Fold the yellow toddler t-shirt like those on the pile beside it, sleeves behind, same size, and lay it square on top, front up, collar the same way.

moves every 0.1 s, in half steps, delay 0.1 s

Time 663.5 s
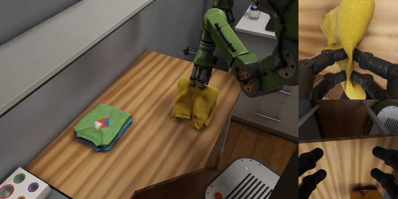C542 R574654544485595474584499445069t518457646i518542647m482542647r482457647e625610496 L541668455485595474549530582000t518508644i518493643m482493643r482509643e573616398

R497498492493496504500 L496472506509500497500
R497498492493498504500 L496472506509500497500
R499500492493498504500 L496474506507500496500
R499498492494496506500 L494474506507500496500
R497498492494496506500 L492474509509498495500
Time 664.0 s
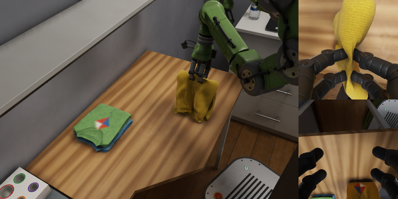C542 R574654542482593468585499448069t518457646i518542647m482542647r482457647e625609498 L540661457489597480550523584000t518508644i518493643m482493643r482509643e573614397

R497498492493498504500 L494474508509498495500
R499500492493498504500 L494476508507500496500r500462473
R499498492495498504500 L494476508508500497500
R498498494495498504500 L494476508508500497500
R498498494495498504500 L496478508507500496500
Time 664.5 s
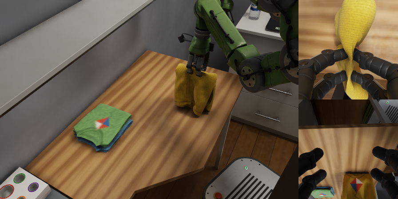C542 R573654540479590462587499450069t518457646i518542647m482542647r482457647e626609499 L538655459493599487550515585000t518509644i518493643m482493643r482509644e573612399

R500500494495498504500 L496480508507500496500
R500500494495498504500 L494480508507498496500
R498498494497498503500 L494480508508498497500
R498498494497498503500 L496482506506500498500
R498498494496498501500 L497484503504500499500
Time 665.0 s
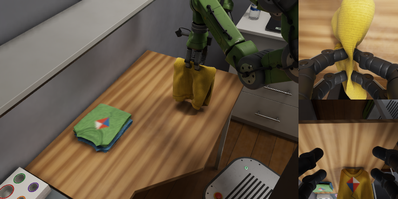C542 R572654539477588458587500452069t518457646i518542647m482542647r482457647e626609499 L537650462496600493549508587000t518509644i518493643m482493643r482509644e572610400

L499490503504500499500
R501498497 Le500482500
hold
Le500484500
L501498497
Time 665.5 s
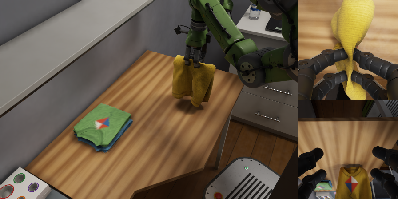C542 R572654539476587456588500452069t518457646i518542647m482542647r482457647e625608500 L536648463497600496550505587000t518509644i518493643m482493643r482509644e572609400

hold
hold
hold
hold
hold
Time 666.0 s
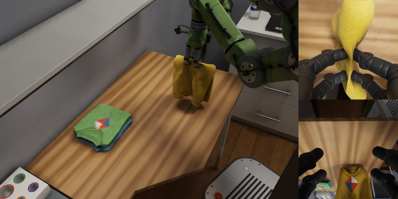C542 R572654539476587456588500452069t518457646i518542647m482542647r482457647e625608500 L536648463497600496550505587000t518509644i518493643m482493643r482509644e572609400

hold
hold
hold
hold
Ri500501500m500501500 L500498500500492500500
L501498502500484500500
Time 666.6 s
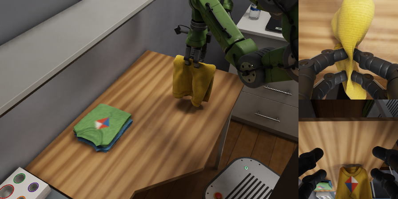C542 R572654539476587456588500452069t518457646i518542647m482542647r482457647e625608500 L536648463497600496550505587000t518509644i518493643m482493643r482509644e572609400

R502500499501502502500 L499498503500480500500
Rt500499500i500501500m500501500r500499500 L499496503500478500500
R501498497500502500500 L501496502503476501500
R501498497500502500500t500499500i500501500m500501500r500498500 L501496502503476501500
R501498496500502500500r500499500 L499496503501474502500
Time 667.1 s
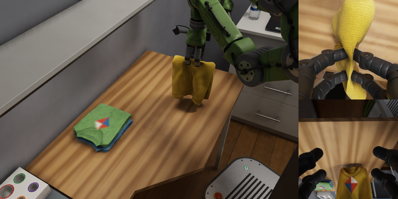C542 R572654539475587456587500451071t518457646i518543647m482543647r482457647e626609500 L536647464498600496534505594000t518509644i518493643m482493643r482509644e571609402

R501498497500502500500t500499500i500501500m500501500r500499500 L499496503500474500500
R501498497500502500500 L499498503502474499500
R501500497500502500500t500499500i500501500m500501500r500499500 L499498503503472501500
R501500497500504500500 L499496503501470502500
Rt500499500i500501500m500501500r500499500 L499496503501470502500
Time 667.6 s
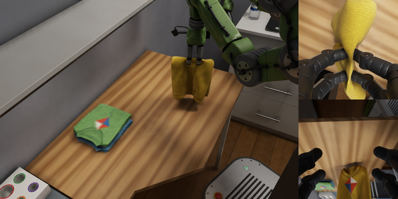C542 R572654538475587457586500450073t518456646i518544647m482544647r482456647e626610499 L535647465498600496511504599000t518509644i518493643m482493643r482509644e570610403

R499498498500502500500i500501500m500501500r500499500 L499496503503468501500
R499498498500502500500t500499500i500501500m500502500r500498500 L499496503503468501500
R499498498500504500500i500501500m500501500r500499500 L499496503501468502500
Rt500499500i500502500m500501500r500499500 L499498503501468502500
R501498497498504501500m500501500 L497498503500466500500
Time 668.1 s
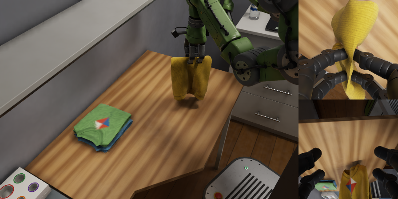C542 R572654538474586457585500447075t518455646i518545647m482546647r482454647e626610499 L535646467498600496482503598000t518509644i518493643m482493643r482509644e569610404

Rt500499500r500499500 L496498501502466499500
R501498497501502502500t500499500m500501500 L496496501503466501500
R501498497501502502500t500498500i500501500m500501500r500498500 L496496501503464501500
R501498497500504500500t500499500 L496496501501464502500
R501498497500504500500t500499500i500501500m500502500 L496498499501464502500
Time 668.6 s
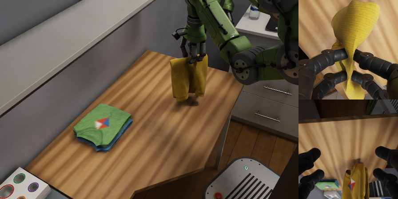C542 R572654538472586458584501445078t518453646i518547647m482546647r482453647e627611498 L534646468498600497453502588000t518509644i518493643m482493643r482509644e569610405

R499500498500504500500i500501500 L496498499501464502500
Rt500499500i500502500r500499500 L496498499503464501500
R499498498500504500500 L496498499503464501500
Rt500499500m500501500r500498500 L494498500503462501500
R501498497500504500500 L494498502501462502500
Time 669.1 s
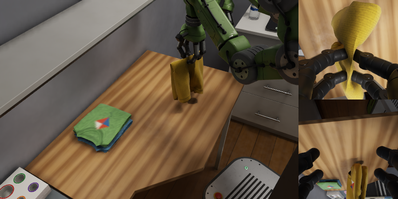C542 R571654538471586458582500442081t518452646i518548647m482548647r482452647e627612498 L532646468498600497427500569000t518509644i518493643m482493643r482509644e568610406

Rt500499500i500501500m500502500 L494498502501462502500
R501498497498504501500t500499500 L496498501501464502500
Rt500498500i500502500r500499500 L496498499503464501500
R501500497500504500500t500499500i500501500 L494498500503462503500
Rt500499500i500501500m500501500r500498500 L494498500501462504500
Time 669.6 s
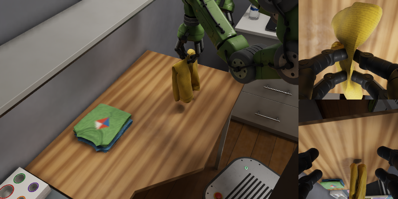C542 R571654538469586458580500440083t518450646i518550647m482550647r482451647e628613498 L531645469498600498409499541000t518509644i518493643m482493643r482509644e568610407

R501498497500504500500i500501500r500499500 L494498500501464504500
Rt500499500m500501500r500499500 L494498502502464506500
R499498498501504502500i500501500m500501500 L494500502502464506500
Rt500499500i500501500m500502500r500499500 L494500502502464506500
R501500496500504500500t500499500i500501500 L494498500502466506500
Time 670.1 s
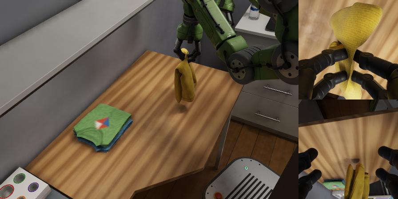C542 R571654538468586460578500438086t518449646i518551647m482551647r482449647e628614497 L529645470494600498401494508000t518509644i518493643m482493643r482509644e567612408

Rt500499500i500502500r500498500 L493496498501466508500
R501498497498504501500t500499500 L494498496501466508500t501473483
Rt500499500m500501500 L494500494501466508500
R499498498500502500500 L491500492501466508500
R499500498500502500500t500499500i500501500m500501500r500499500 L489498493501468508500
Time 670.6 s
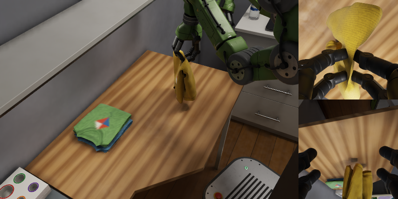C542 R571654538466585460576500435089t518448646i518552647m482552647r482448647e629615497 L527645469489599496403488478000t518509644i518493643m482493643r482509644e567613409

R501500497500504500500 L489498491501468510500
R501498497t500499500i500501500m500501500r500499500 L490498491501470510500
R501498496500502500500 L490498489501470508500
R501498497500502500500t500499500i500501500m500501500r500499500 L489498487501470508500
R501500497500504500500 L489498487501470508500
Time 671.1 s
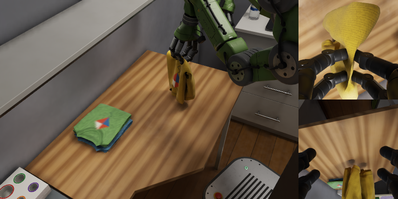C542 R571654538465585461575500434090t518447647i518553647m482553647r482447647e629615496 L524645468483598494413482454000t518509644i518494643m482493643r482509644e567614409

Rt500499500i500501500m500501500r500499500 L490498489501472508500
R499498498i500501500 L489500487501474508500
R499496498501502502500t500499500i500501500m500501500r500499500 L489500487501474508500
L489498487501474508500
R501498497500502500500 L489498487500476506500
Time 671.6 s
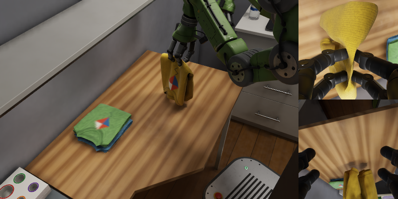C542 R570654538464585462573500432093t518446647i518554647m482554647r482446647e629616496 L520645465478597489431476432000t518509644i518494643m482493643r482509644e567614408

R501498497500502500500 L489498487500478506500
R501500497500502500500t500499500i500501500m500501500r500499500 L490500489500478506500m500536474
R501500497500502500500 L490498491500478506500
L492498490500482506500
L495498491501488504500
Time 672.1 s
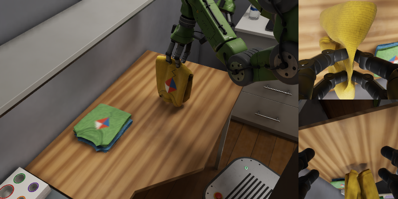C542 R571654538463585462572500430094t518445647i518555647m482555647r482445647e630616495 L517645462475596484448473419000t518509644i518494643m482493643r482509644e567613409

hold
hold
hold
L502500499
hold
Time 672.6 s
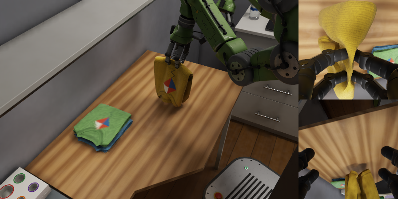C542 R571654538463585462572500430095t518444647i518555647m482555647r482445647e630616495 L517645461475595483452473417000t518509644i518494643m482493643r482509644e567613408

hold
hold
L501498497
hold
L499498496498500501500
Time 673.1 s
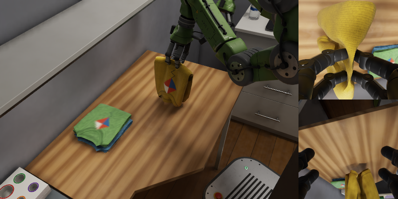C542 R570654538463585462572500430095t518444647i518555647m482555647r482445647e630616495 L517645461475595483452473417000t518509644i518494643m482493643r482509644e567614408

L494498489495500504500
L490498484491500505500
L487500481490500508500e501490497
Re500498500 L487500479488500508500e503486497
Re498502501 L487498479488500508500e501488497
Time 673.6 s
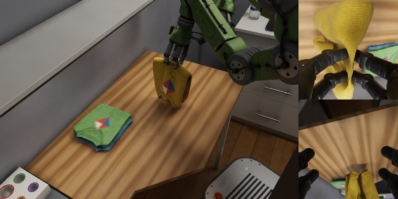C542 R570654538463585462572500430095t518444647i518555647m482555647r482445647e630616495 L515645459472594479453468418000t518509644i518494643m482493643r482509644e567612408

Re499506503 L487498479488502508500e502492499
Re499506503 L485498480488502508500e502492499
L484498478486500509500e500496500
Re499502503 L482498479487500511500e500496500
L482498477485500511500
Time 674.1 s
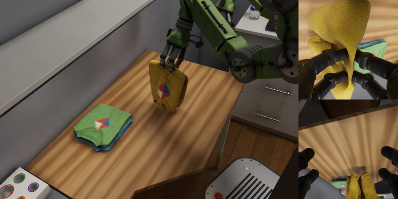C542 R570654538463585462572500430095t518444647i518555647m482555647r482445647e630617495 L510645453465588469455455423000t518509644i518494642m482493643r482509644e568610407

L482500477485500511500
L482498477485500511500r500461472
L482498477485502511500
L480498477484502510500
L480498477484500510500
